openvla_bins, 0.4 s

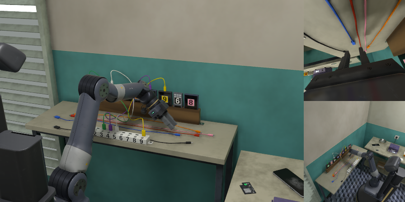R 97 112 1655, 67 74 3, 36 -36 86, 30. Base. Camera 1639, -2 -92 -38

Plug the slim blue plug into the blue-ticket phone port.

139 149 132 128 125 127 38 128 128 128
